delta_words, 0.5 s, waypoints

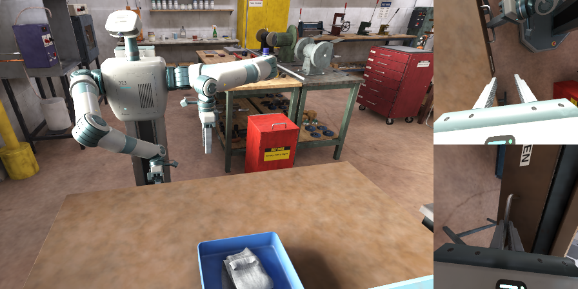R -245 776 839, 16 59 -79, 12 -81 -58, 12. L -39 528 931, 0 100 0, -20 0 98, 50. Base. Camera 1499, 0 49 87, 100 0 0

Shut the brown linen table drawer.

R left 4 up 10 away 13 tipnear 1 open 27 L right 0 tipaway 0 B500500500
